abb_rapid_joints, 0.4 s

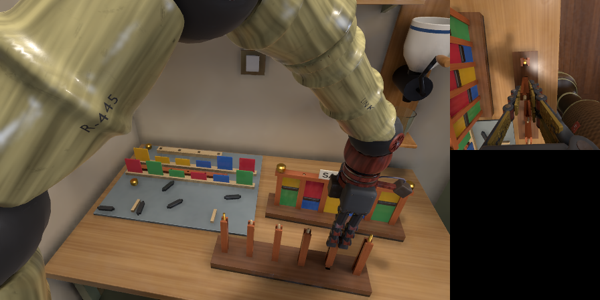R joints 15 14 30 89 1 47 -135, 588 -146 964, 0 2 -100, -87 -49 -1, 17. Torso joints 217. Base. Camera 119 -228 1490, 61 55 -57, 66 -75 -2
MoveAbsJ [15.2,14.5,29.7,88.8,1.3,47.0,-135.2], vmax, fine, tool0;
g_MoveTo 17.3;
Set_torso [216.6];
Set_base [0.0,0.0,0.0];

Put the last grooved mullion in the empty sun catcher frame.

MoveAbsJ [15.4,14.2,29.8,89.1,1.3,46.9,-135.5], vmax, fine, tool0;
g_MoveTo 9.4;
